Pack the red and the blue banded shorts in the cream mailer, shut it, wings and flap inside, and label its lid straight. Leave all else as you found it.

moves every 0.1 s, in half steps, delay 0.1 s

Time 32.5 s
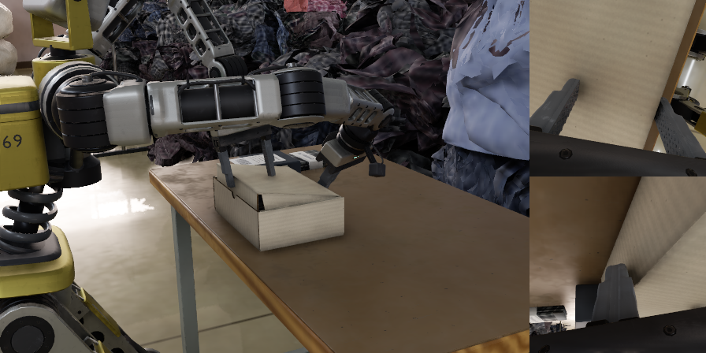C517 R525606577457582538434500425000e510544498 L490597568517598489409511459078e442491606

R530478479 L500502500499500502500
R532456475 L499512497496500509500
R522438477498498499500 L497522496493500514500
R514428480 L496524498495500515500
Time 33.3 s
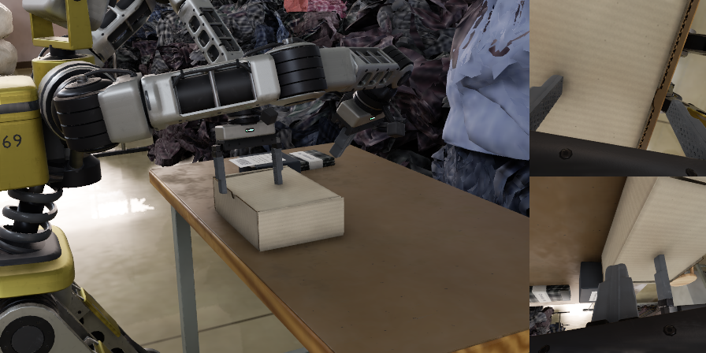C517 R532583569457582537435500424000e509533494 L490601567506598484409499459110e447498612

L496462498
L498446499
L500448500
L500470500
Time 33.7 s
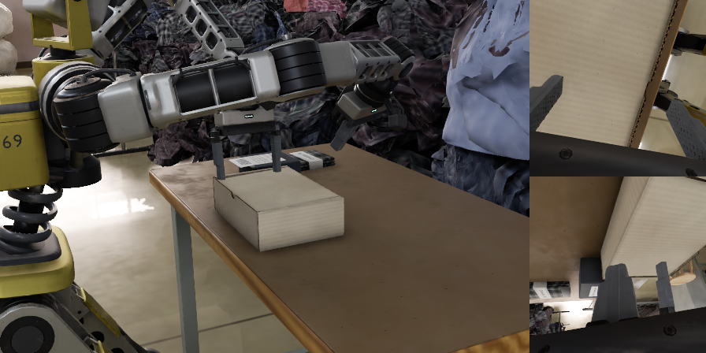C517 R532582569456582537435500424000e509533494 L489592567505598483409498459110e444495614

hold
hold
hold
B496500500
B485500500
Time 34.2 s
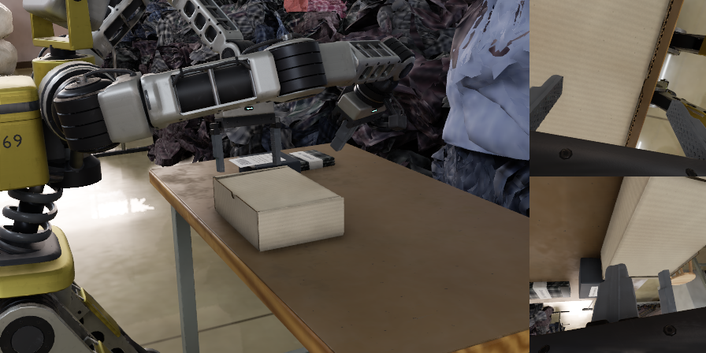C517 R532582569456582537435500424000e509533494 L489590567505598483409497459110e441494615

B469500500
B455500500
B447500500
B445500501
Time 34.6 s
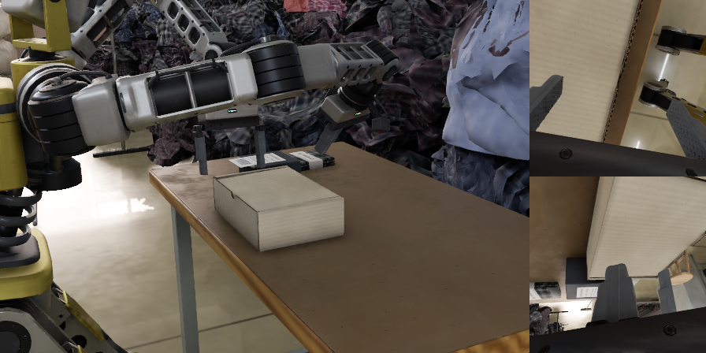C517 R521582565456582537435500424000e498533490 L478590563505598483409497459110e431494611

B450500501
B460500500
B475500500
hold
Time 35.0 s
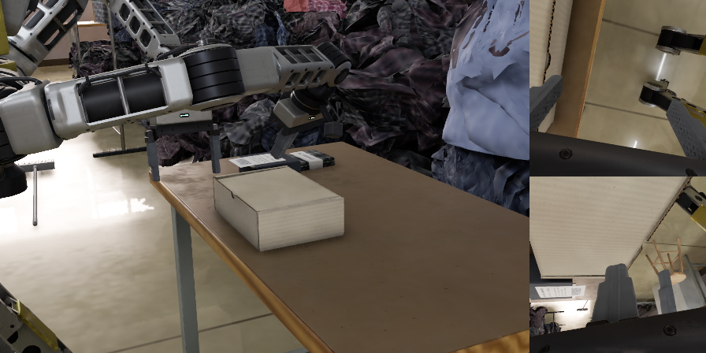C517 R499582556457582537435500424000e476533481 L456590554505598483409498459110e408494602

hold
hold
hold
hold
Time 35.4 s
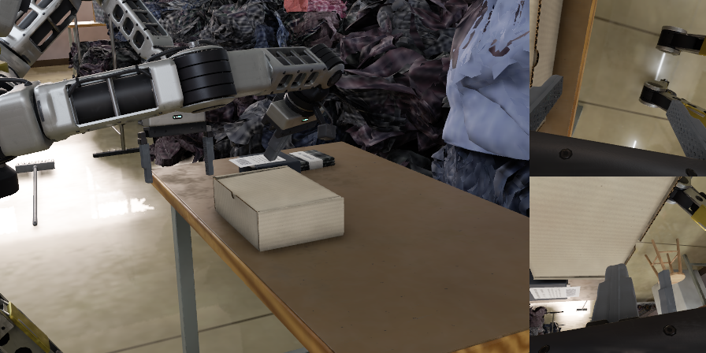C517 R499582556456582537435500424000e477533481 L456590554505598483409497459110e409494602

hold
R504500502498502499500 L500502504501504498460
R513502511494510495500 L498504521509520495460
R525506521488520492500 L495508542518538491460
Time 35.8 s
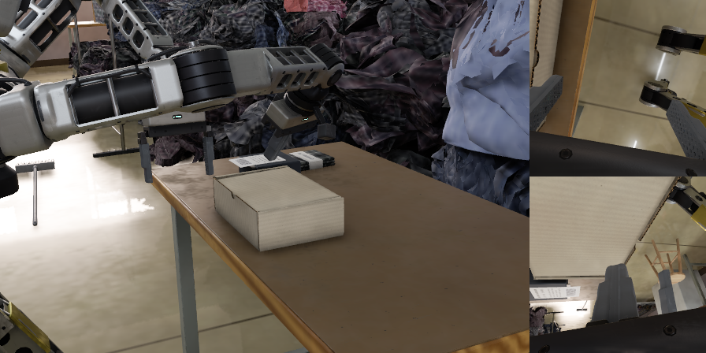C517 R499582556457582537435500424000e476533481 L456590554505598483408498460101e409494602

R532508526486524489500 L494514557523548489460
R532506526486524489500 L495516564526554488469e490510529
R532506526486524489500 L498516568530560488500e493528552
R532506526486526489500 L501518572532566489500e495544564
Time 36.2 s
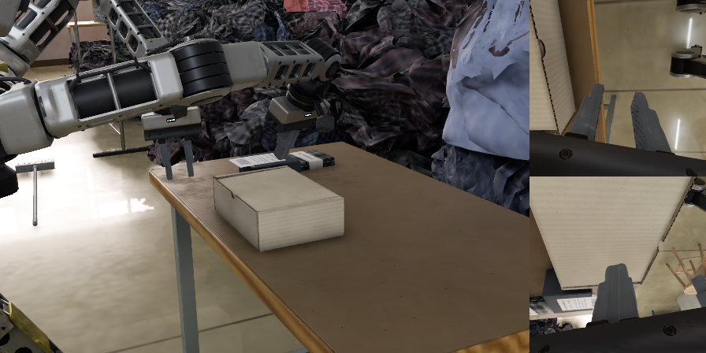C517 R506583562470589534422498438000e474531491 L455593567511599499401511499030e406497609

R532506526485526490500 L506518574536568491500e494552566
R532508525483524489500 L510518576538570490500e490558566
R531510524484524488500 L513516578543572490500e485560562
R529506523487522489500 L519514576545572491500e484562557
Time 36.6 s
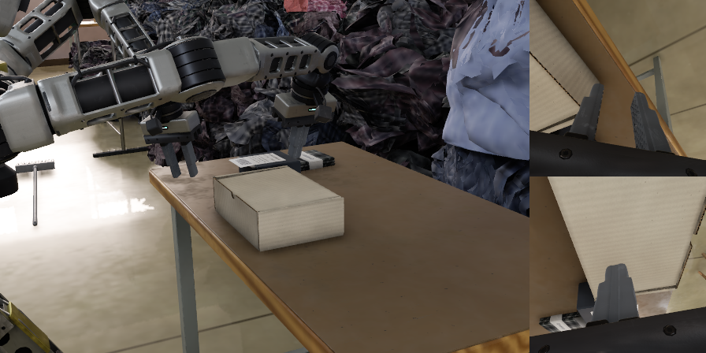C517 R513585568484595527411498454000e469533504 L456597584523596518415510552030e404509624

R518502513492514494500 L522510573548574492500e480558550
L523508571553574492500e476552544
Re500496496 L526504566557574492500e477554538
L528502561561572494500e472560540
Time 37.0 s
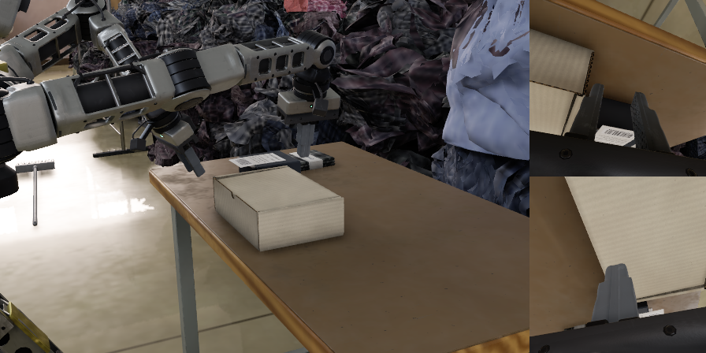C517 R516585570490597524408500462000e465537513 L461599600543584534456486589030e399521634

L529500554563568493500e469558536
Re504496491 L527496549563564493500e464558534
L525492539563560493500e461556530
Re506496492 L523490531564556491500e459554525
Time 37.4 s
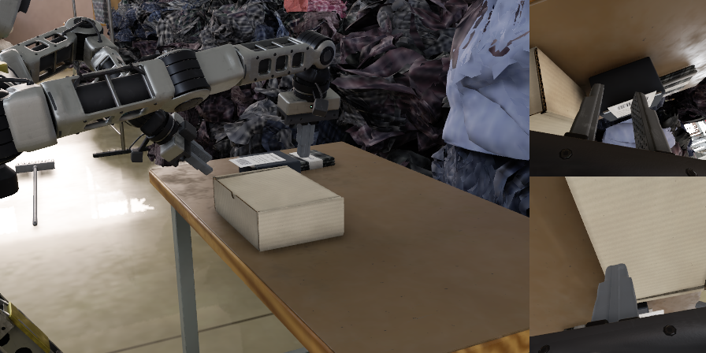C517 R516585570490597524408500462000e464537513 L467599611565563542500445583030e391534641

L520488523563550489500e460550523
Re501498494 L516488517562544488500e460550518
L512488512559538489500e462544515
Re501494494 L509486509557534488500e465534512
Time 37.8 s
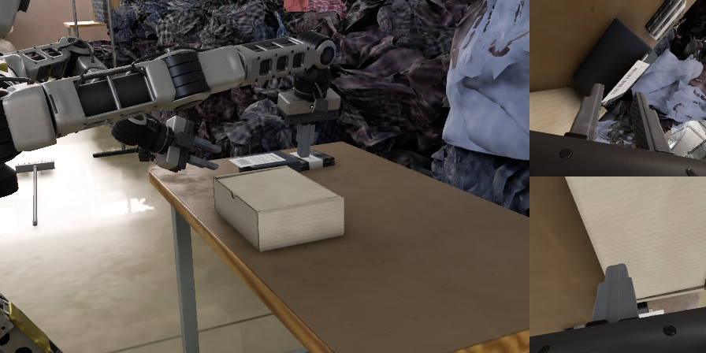C517 R516585570490597524408500461000e465537513 L470597616584539539519413545030e382544645

L505488504551530487500e467530508
Re502498496 L504492502544524488500e474526507
L511510505529514492500
L523528507
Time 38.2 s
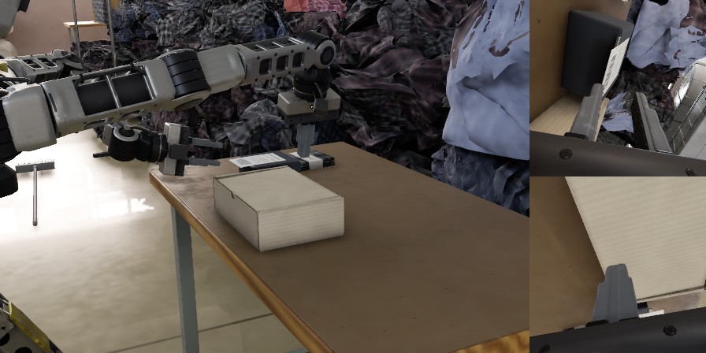C517 R516585570490597524408500461000e465537512 L471595617593520532518402511030e378549646

R500502500 L531532509
L535524510
L535514510
L529510510
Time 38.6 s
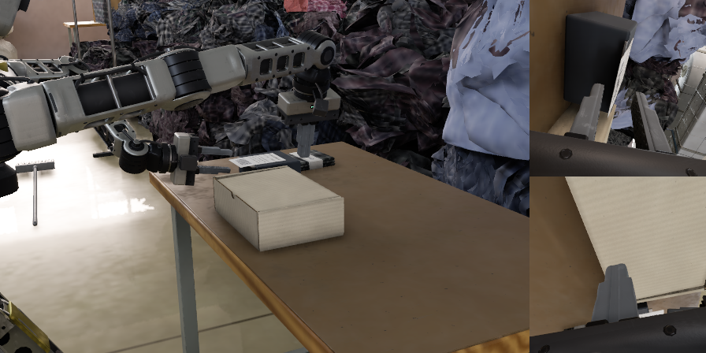C517 R516585570490597524408500461000e465537512 L479601620594517531516401505030e384553644

L517504506
hold
hold
hold
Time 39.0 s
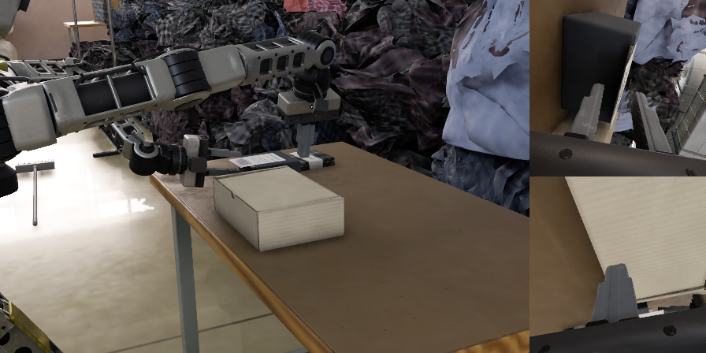C517 R516585570490597524408500461000e465537512 L482602621594517531516402506030e385553644

hold
L500500500500500500470
hold
hold
L500510500
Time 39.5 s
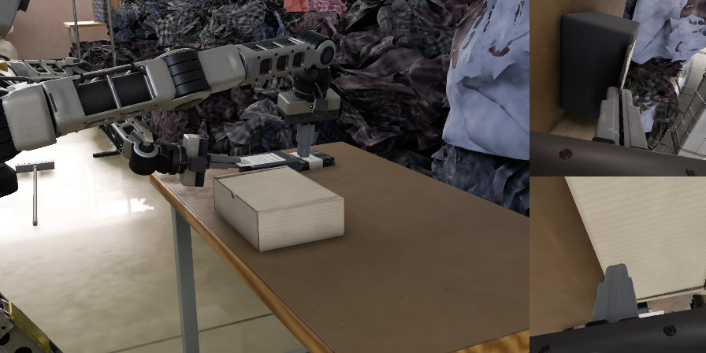C517 R516585570490597524408500461000e465537512 L482600621594516531515401506000e385553644

hold
hold
L500498500
L500472500e493476505
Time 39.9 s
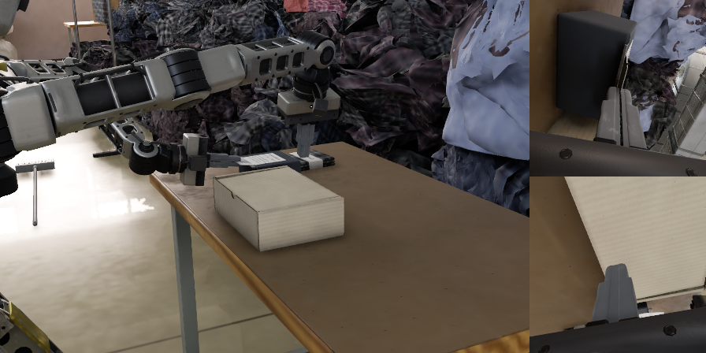C517 R516585570490597524408500462000e465537512 L482600621594516531515401506000e385553644

L501444498e490466506
L502432492e490462506
L505440471
L512458439
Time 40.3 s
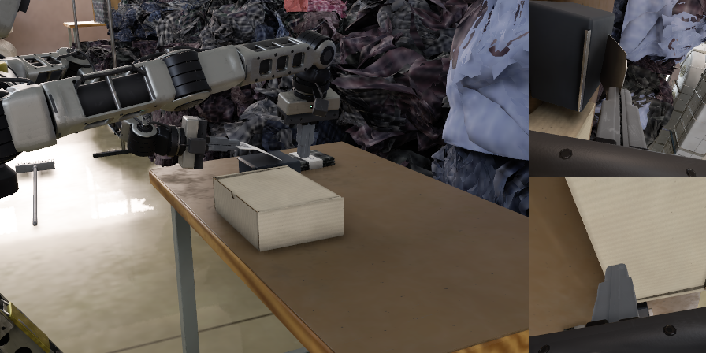C517 R516585570490597524408500461000e465537513 L482588618594517531516402506000e384546645

L517478410502502501500
L517492397e585504461
L518498393e593508450
L519500392e590516444
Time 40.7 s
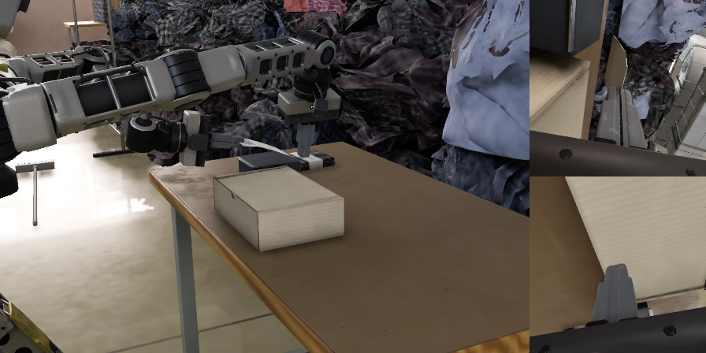C517 R516585570490597524408500462000e465537513 L485585600594518530517402505000e395546640

L518502393e585520435
L518500395498502499500e575520432
L514500402e565520431
L513500419e552514439
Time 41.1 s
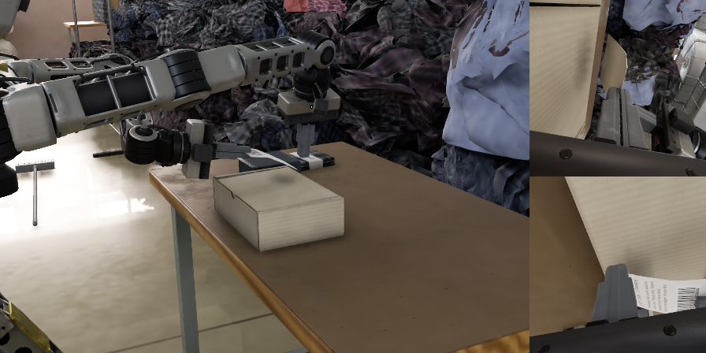C517 R516585570490597524408500462000e465537513 L490585574594518529517402505000e417551623

L510500443
L504500473
hold
hold
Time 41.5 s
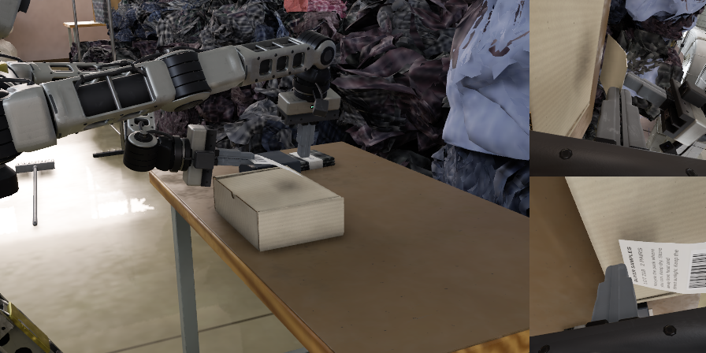C517 R516585570490597524408500462000e465538513 L491585566594518530517402506000e422552616

hold
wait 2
L502500501
Re503494490
hold
